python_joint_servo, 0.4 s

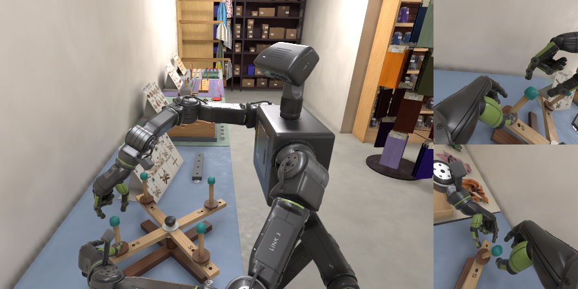R joints 98 -2 -93 69 -108 62 -133, 552 155 262, 0 0 -100, 85 52 1, 26, tips 15 18 125, 15 75 125, 6 44 74, -10 40 66, -22 39 59. L joints 41 46 -38 73 119 -54 2, 561 196 177, -19 -88 -43, -98 20 1, 24, tips 15 -19 125, 15 -74 126, 6 -43 74, -10 -40 66, -21 -39 60. Torso joints 460. Base. Camera 288 811 772, -4 -91 -42, -100 4 1
right.servo_j([1.705, -0.042, -1.629, 1.209, -1.886, 1.077, -2.319])
right.gripper.move(0.026)
right.move_thumb(0.015, 0.018, 0.125)
right.move_index(0.015, 0.075, 0.125)
right.move_middle(0.006, 0.044, 0.074)
right.move_ring(-0.010, 0.040, 0.066)
right.move_little(-0.022, 0.039, 0.059)
left.servo_j([0.716, 0.796, -0.659, 1.278, 2.078, -0.938, 0.036])
left.gripper.move(0.024)
left.move_thumb(0.015, -0.019, 0.125)
left.move_index(0.015, -0.074, 0.126)
left.move_middle(0.006, -0.043, 0.074)
left.move_ring(-0.010, -0.040, 0.066)
left.move_little(-0.021, -0.039, 0.060)
torso.move(0.460)
base.move(0.000, 0.000, 0.000)

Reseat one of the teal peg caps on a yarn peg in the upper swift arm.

right.servo_j([1.700, -0.043, -1.632, 1.209, -1.890, 1.072, -2.317])
right.move_thumb(0.014, 0.019, 0.124)
right.move_middle(0.006, 0.043, 0.074)
right.move_little(-0.021, 0.039, 0.059)
left.servo_j([0.710, 0.794, -0.661, 1.286, 2.074, -0.928, 0.039])
